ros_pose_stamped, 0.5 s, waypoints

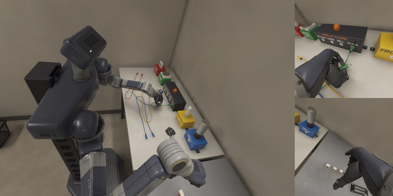R 460 -373 304, 0 0 -100, 100 0 0, 72, tips 15 -12 123, 16 105 124, 6 44 74, -10 40 66, -21 39 60. L 519 252 59, 29 -32 -90, -64 -77 7, 1, tips 18 -34 106, 19 -57 108, 7 -45 63, -10 -42 56, -22 -41 51. Base. Camera 211 -555 872, 17 73 -66, 98 -11 14
right_pose: {position: {x: 0.4602, y: -0.3726, z: 0.3041}, orientation: {x: -0.707, y: -0.707, z: 0.000, w: 0.002}}
right_gripper: {position: 0.0719}
right_thumb: {thumb_x: 0.0151, thumb_y: -0.0123, thumb_z: 0.1230}
right_index: {index_x: 0.0155, index_y: 0.1055, index_z: 0.1238}
right_middle: {middle_x: 0.0059, middle_y: 0.0436, middle_z: 0.0742}
right_ring: {ring_x: -0.0101, ring_y: 0.0401, ring_z: 0.0661}
right_little: {little_x: -0.0211, little_y: 0.0387, little_z: 0.0600}
left_pose: {position: {x: 0.5191, y: 0.2520, z: 0.0591}, orientation: {x: 0.919, y: -0.326, z: 0.194, w: 0.104}}
left_gripper: {position: 0.0015}
left_thumb: {thumb_x: 0.0182, thumb_y: -0.0343, thumb_z: 0.1060}
left_index: {index_x: 0.0189, index_y: -0.0568, index_z: 0.1077}
left_middle: {middle_x: 0.0065, middle_y: -0.0448, middle_z: 0.0626}
left_ring: {ring_x: -0.0100, ring_y: -0.0423, ring_z: 0.0560}
left_little: {little_x: -0.0219, little_y: -0.0415, little_z: 0.0509}
base: {forward: 0.0000, left: 0.0000, turn_left: 0.000}

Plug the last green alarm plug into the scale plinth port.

right_pose: {position: {x: 0.4603, y: -0.3726, z: 0.3040}, orientation: {x: -0.707, y: -0.707, z: 0.000, w: 0.002}}
right_gripper: {position: 0.0717}
right_thumb: {thumb_x: 0.0149, thumb_y: -0.0120, thumb_z: 0.1231}
right_index: {index_x: 0.0157, index_y: 0.1056, index_z: 0.1242}
right_middle: {middle_x: 0.0059, middle_y: 0.0436, middle_z: 0.0741}
right_ring: {ring_x: -0.0102, ring_y: 0.0401, ring_z: 0.0658}
right_little: {little_x: -0.0208, little_y: 0.0387, little_z: 0.0600}
left_pose: {position: {x: 0.5129, y: 0.3945, z: 0.0618}, orientation: {x: 0.960, y: -0.176, z: 0.199, w: 0.085}}
left_gripper: {position: 0.0000}
left_thumb: {thumb_x: 0.0188, thumb_y: -0.0395, thumb_z: 0.1037}
left_index: {index_x: 0.0198, index_y: -0.0514, index_z: 0.1047}
left_middle: {middle_x: 0.0065, middle_y: -0.0446, middle_z: 0.0627}
left_ring: {ring_x: -0.0100, ring_y: -0.0427, ring_z: 0.0555}
left_little: {little_x: -0.0212, little_y: -0.0408, little_z: 0.0514}
base: {forward: 0.0001, left: 0.0000, turn_left: 0.000}
